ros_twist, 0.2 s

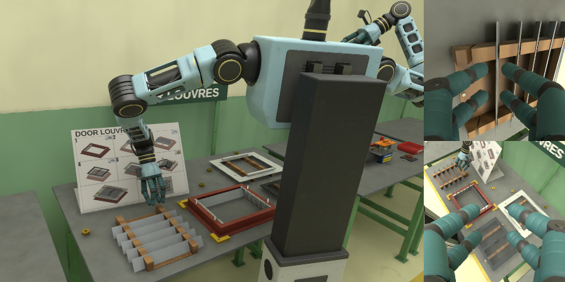R 325 -308 617, 20 73 -65, 96 -27 -1, 30, tips 19 -23 131, 19 23 131, -19 23 131, -19 -23 131. L 238 387 74, -46 -18 -87, -82 -29 49, 14, tips 19 15 131, 19 -15 131, -19 -15 131, -19 14 131. Base. Camera -759 504 685, 90 -27 -35, -26 -96 9

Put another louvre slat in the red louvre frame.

right_twist: {linear: {x: 0.000, y: 0.002, z: 0.000}, angular: {x: 0.00, y: 0.00, z: 0.00}}
right_gripper: {position: 0.030}
right_thumb: {thumb_x: 0.000, thumb_y: 0.000, thumb_z: 0.000}
right_index: {index_x: 0.000, index_y: 0.000, index_z: 0.000}
right_middle: {middle_x: 0.000, middle_y: 0.000, middle_z: 0.000}
right_ring: {ring_x: 0.000, ring_y: 0.000, ring_z: 0.000}
left_twist: {linear: {x: -0.064, y: 0.096, z: -0.048}, angular: {x: -0.06, y: 0.21, z: 0.01}}
left_gripper: {position: 0.013}
left_thumb: {thumb_x: 0.000, thumb_y: 0.000, thumb_z: 0.000}
left_index: {index_x: 0.000, index_y: 0.000, index_z: 0.000}
left_middle: {middle_x: 0.000, middle_y: 0.000, middle_z: 0.000}
left_ring: {ring_x: 0.000, ring_y: 0.000, ring_z: 0.000}
cmd_vel: {linear: {x: 0.000, y: 0.000}, angular: {z: 0.00}}
